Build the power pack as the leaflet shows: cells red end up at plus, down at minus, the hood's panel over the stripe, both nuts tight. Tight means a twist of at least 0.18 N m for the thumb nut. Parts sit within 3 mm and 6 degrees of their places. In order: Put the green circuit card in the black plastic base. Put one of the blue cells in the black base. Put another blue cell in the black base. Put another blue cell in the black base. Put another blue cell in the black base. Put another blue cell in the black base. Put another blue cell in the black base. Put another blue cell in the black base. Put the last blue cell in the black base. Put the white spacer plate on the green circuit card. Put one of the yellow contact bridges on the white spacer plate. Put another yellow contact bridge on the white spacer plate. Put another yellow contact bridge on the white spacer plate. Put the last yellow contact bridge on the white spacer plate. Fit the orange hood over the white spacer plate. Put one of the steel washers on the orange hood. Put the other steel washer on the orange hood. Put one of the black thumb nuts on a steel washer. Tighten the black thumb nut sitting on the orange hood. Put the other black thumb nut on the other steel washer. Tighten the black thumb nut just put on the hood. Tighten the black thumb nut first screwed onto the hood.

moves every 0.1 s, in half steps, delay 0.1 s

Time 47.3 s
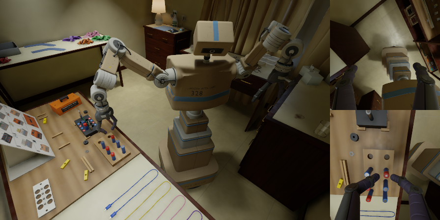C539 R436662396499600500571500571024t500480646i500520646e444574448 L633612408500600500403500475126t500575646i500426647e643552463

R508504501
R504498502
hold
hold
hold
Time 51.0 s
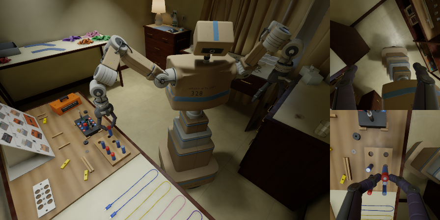C539 R430652399500600500571500571013t500485646i500515646e447568452 L632612408500600500403500475126t500575646i500426647e643552463

R420450548
R416450550t500510496i500485494
R416454552502500502500t500512495i500483493
R414458554t500514494i500480491
R412474554t500516493i500477490
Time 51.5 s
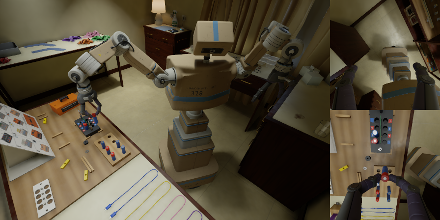C539 R410641410501600500571500571013t500485645i500515646e451565450 L632612408500600500403500475126t500575646i500426647e643552463

R410494556t500517492i500475488
R412518554t500518492i500474487
R418538552
R435560541
R460580527
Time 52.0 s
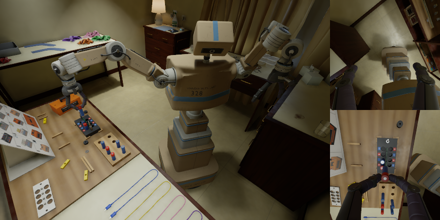C539 R387645424501600500571500571012t500486645i500514646e443577444 L632612408500600500403500475126t500575646i500426647e643552463

R483578515
R496562506
R502538502
R502516500
Rt500512495i500481492
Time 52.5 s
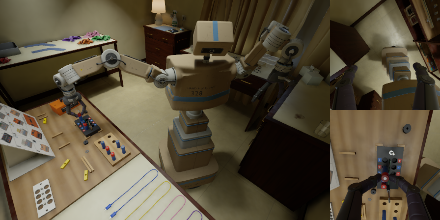C539 R382661426500600500571500571012t500486645i500514646e438583447 L632612408500600500403500475126t500575646i500426647e643552463

R504498502t500507497i500489496
hold
hold
hold
R502508502
R504520500498500500500
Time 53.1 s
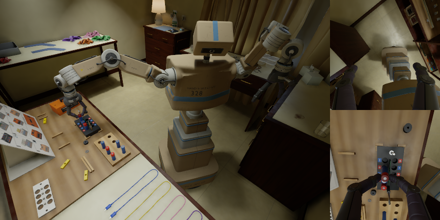C539 R383661426500600500571500571013t500485645i500515646e438583448 L632612408500600500403500475126t500575646i500426647e643552463

R504520500
R502512502
R502514502
R504520502
R504518502
